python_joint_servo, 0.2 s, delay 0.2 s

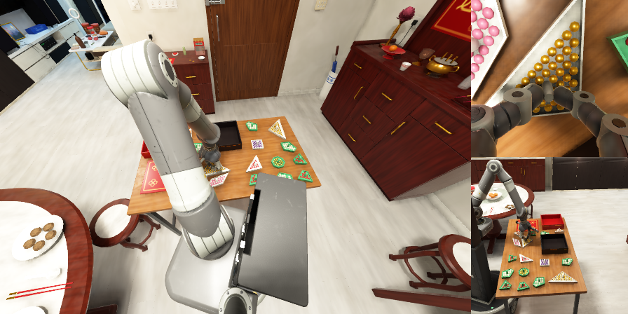R joints 44 28 -28 132 35 29 -94, 220 -374 48, 9 -3 -100, 93 -37 9, 8, tips 0 -18 176, 30 123 159, 0 13 178, -30 122 159. Torso joints 751. Base. Head -76 53. Camera -42 85 812, 15 -58 -80, -97 -25 0
arm.servo_j([0.774, 0.488, -0.484, 2.305, 0.614, 0.507, -1.639])
arm.gripper.move(0.008)
arm.move_thumb(0.000, -0.018, 0.176)
arm.move_index(0.030, 0.123, 0.159)
arm.move_middle(0.000, 0.013, 0.178)
arm.move_ring(-0.030, 0.122, 0.159)
torso.move(0.751)
base.move(0.000, 0.000, 0.000)
head.move(-1.321, 0.929)

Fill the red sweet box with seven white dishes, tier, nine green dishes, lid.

arm.servo_j([0.656, 0.393, -0.600, 2.292, 0.436, 0.619, -1.513])
arm.gripper.move(0.000)
arm.move_thumb(0.000, -0.003, 0.170)
arm.move_index(0.030, 0.110, 0.169)
arm.move_middle(0.000, -0.007, 0.169)
arm.move_ring(-0.030, 0.110, 0.169)
